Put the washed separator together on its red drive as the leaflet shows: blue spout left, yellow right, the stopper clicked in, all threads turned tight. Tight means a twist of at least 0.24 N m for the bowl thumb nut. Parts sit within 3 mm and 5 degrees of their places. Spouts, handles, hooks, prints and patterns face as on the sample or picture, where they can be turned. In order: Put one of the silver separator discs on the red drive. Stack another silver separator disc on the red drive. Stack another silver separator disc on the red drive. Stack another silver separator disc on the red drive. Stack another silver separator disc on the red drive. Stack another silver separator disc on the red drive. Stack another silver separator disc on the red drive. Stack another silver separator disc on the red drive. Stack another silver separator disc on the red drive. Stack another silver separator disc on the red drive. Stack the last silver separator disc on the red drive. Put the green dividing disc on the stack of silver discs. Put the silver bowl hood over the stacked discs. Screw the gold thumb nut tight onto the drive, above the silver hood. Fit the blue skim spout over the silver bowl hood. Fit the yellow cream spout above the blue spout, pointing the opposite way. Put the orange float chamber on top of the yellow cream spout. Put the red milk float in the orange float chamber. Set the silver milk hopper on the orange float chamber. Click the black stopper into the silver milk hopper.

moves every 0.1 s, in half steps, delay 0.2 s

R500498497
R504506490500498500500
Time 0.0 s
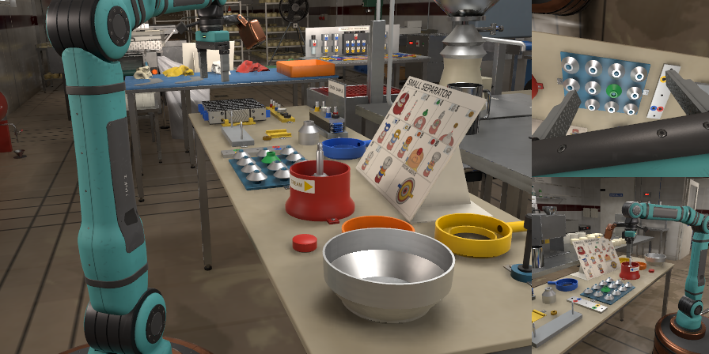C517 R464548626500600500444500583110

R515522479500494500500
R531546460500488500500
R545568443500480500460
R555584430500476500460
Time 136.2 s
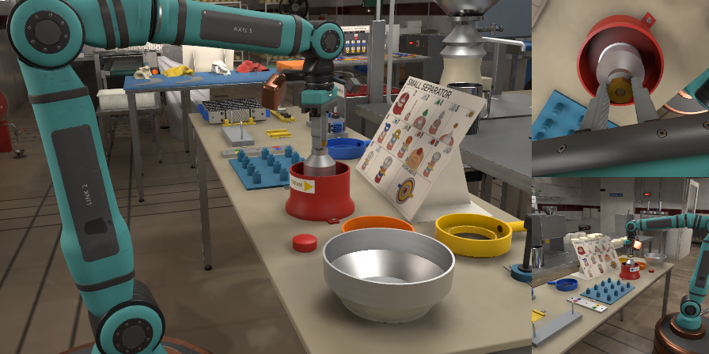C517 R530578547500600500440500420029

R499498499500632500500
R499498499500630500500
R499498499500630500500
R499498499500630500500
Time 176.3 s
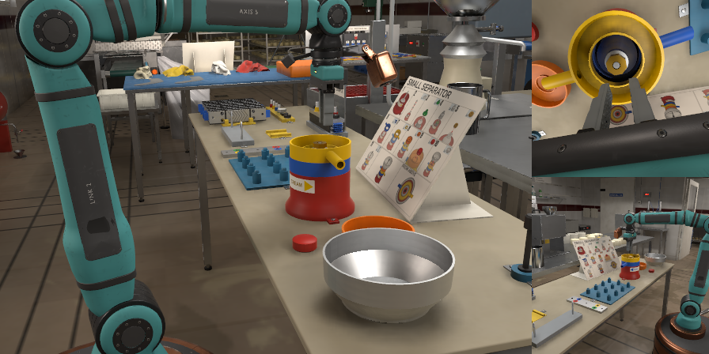C517 R537565543500600500493500600024

R577516388499558499500
R574528391499556499504
R571548396500554500500
R567562401500552500500
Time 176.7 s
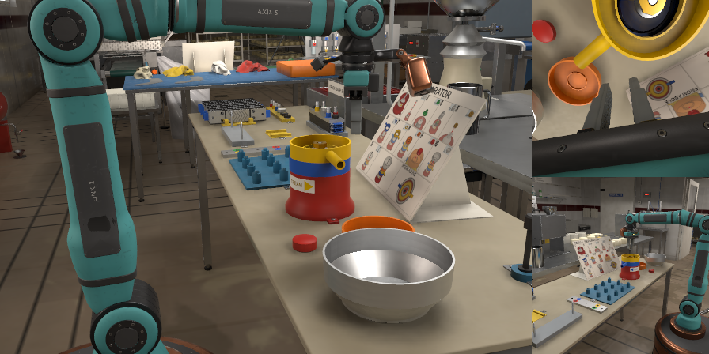C517 R551567523500600500529499596028

R557584416497544500500
R545600432497536500500
R528598457497522500500
R513580479499512499500
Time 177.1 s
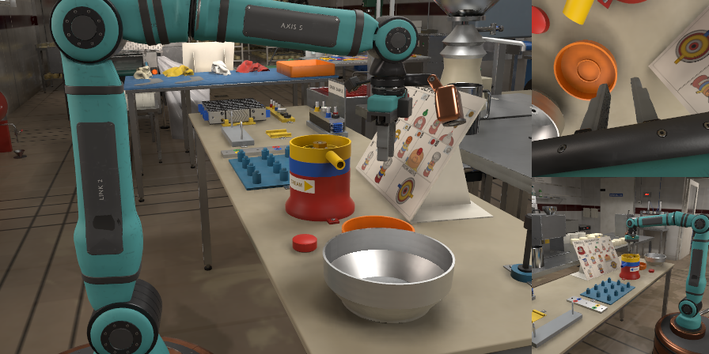C517 R562581508500600500554500584028

R501550493
hold
hold
hold
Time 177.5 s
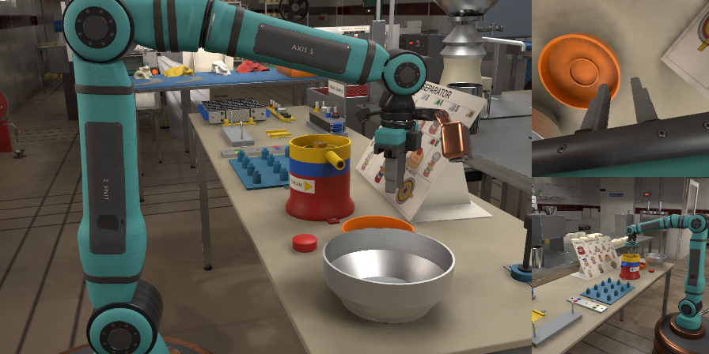C517 R563592505500600500559500581028

hold
hold
hold
R497498503
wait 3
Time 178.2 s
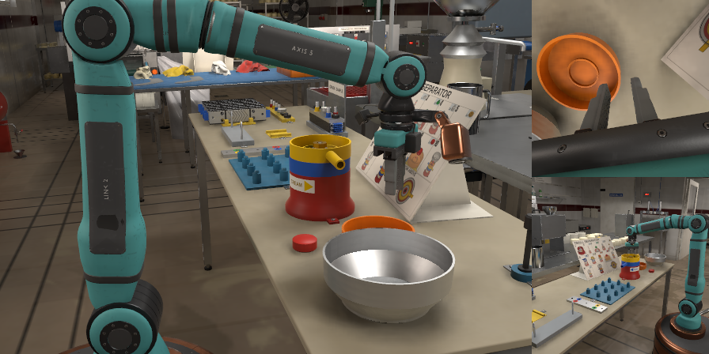C517 R563592506500600500559500581028

R497510500
R496524499
R494542497
R494552497
R494558497
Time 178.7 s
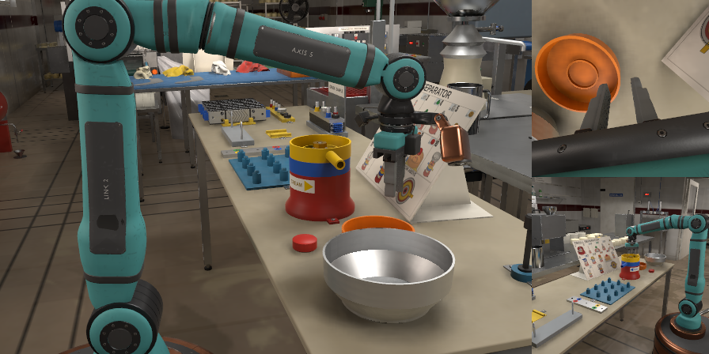C517 R563595506500600500559500581028

R496558499
R496550499
R497542500
R497524500
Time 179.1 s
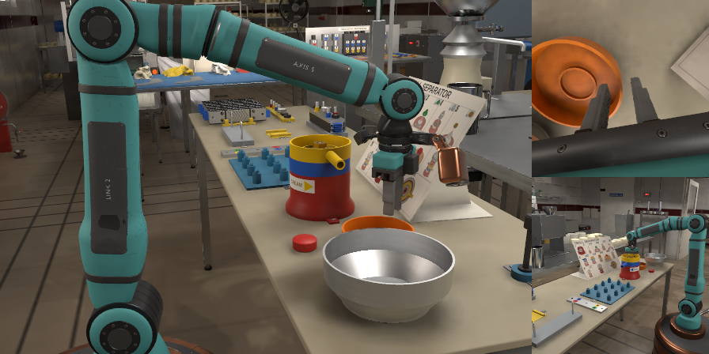C517 R563605505500600500559500581028

hold
hold
R497498500
R497498500500500500472
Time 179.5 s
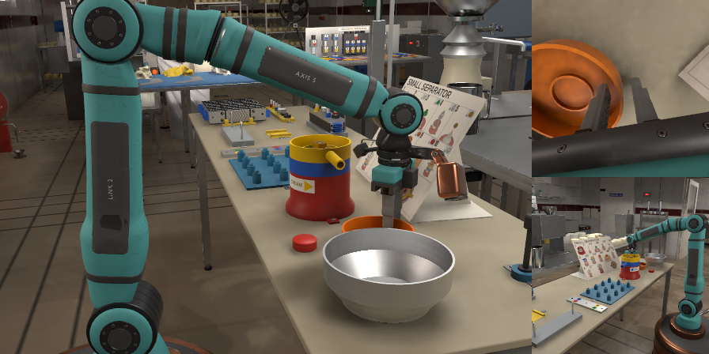C517 R563610505500600500559500581028

hold
hold
hold
R499488501
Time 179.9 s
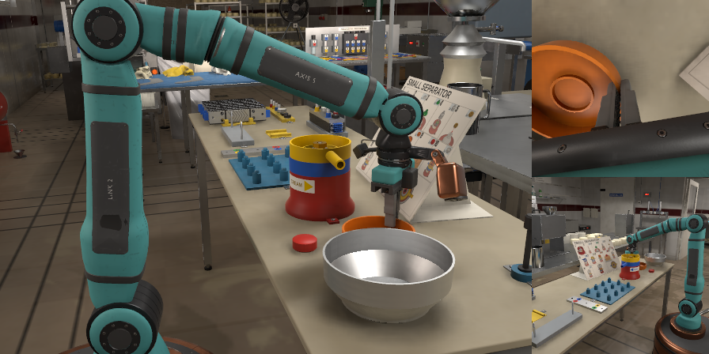C517 R563610505500600500559500581004

R499470501
R499438501
R497404500
R497380500
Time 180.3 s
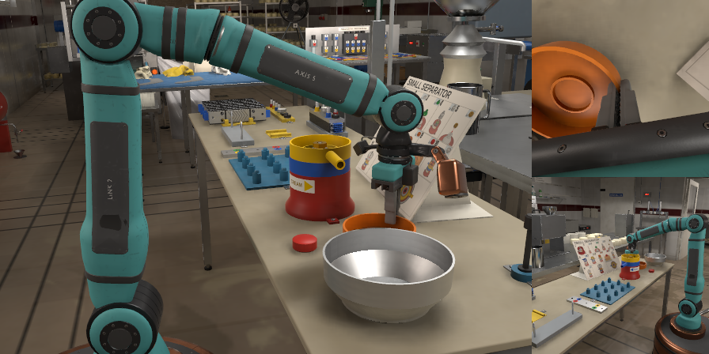C517 R563606505500600500559500581003

R497368500
R496366501
R497366503
R489378520
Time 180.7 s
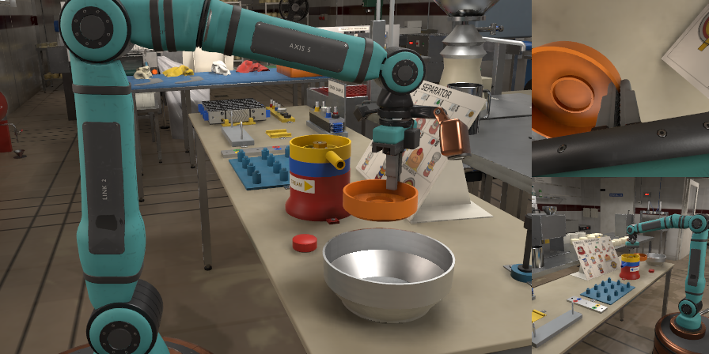C517 R563584505500600500559500581003

R478396548
R465424578
R455456602
R451482615
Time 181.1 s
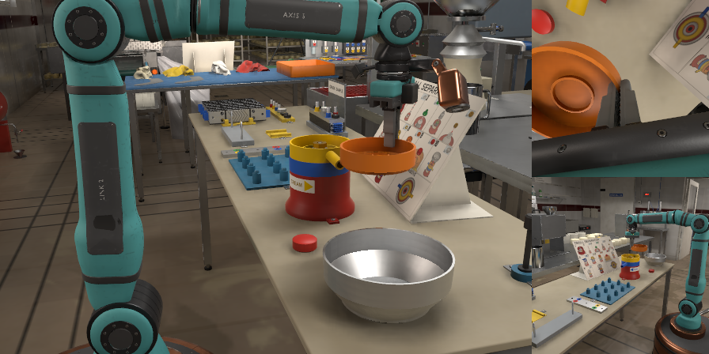C517 R560565512500600500559500581003

R448498621
R447504622
R447506622
R448508621
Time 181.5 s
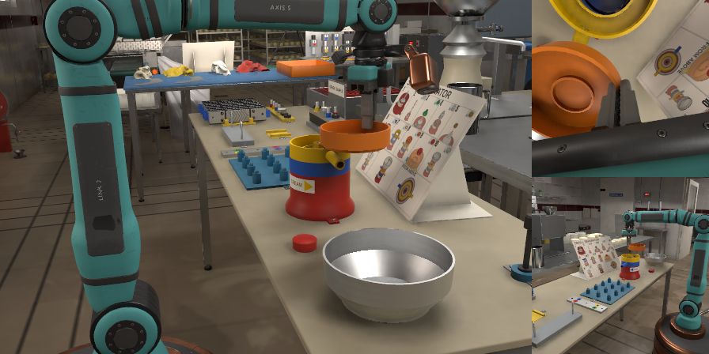C517 R551564532500600499559500581003

R448508621
R454508609
R464506585
R476504555
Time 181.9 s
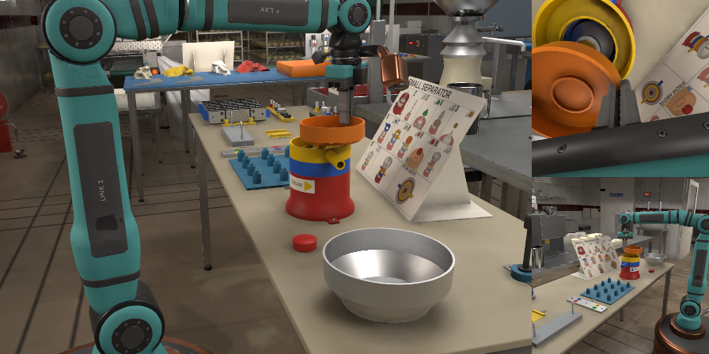C517 R543565553500600499559500581003

R487502527
hold
hold
hold
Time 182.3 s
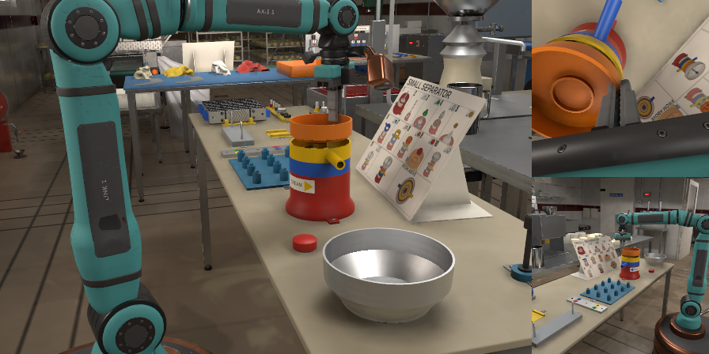C517 R540566560500600500559500581003

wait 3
R499498499
hold
hold
R496506499
R496512499
R494518500
R497516500
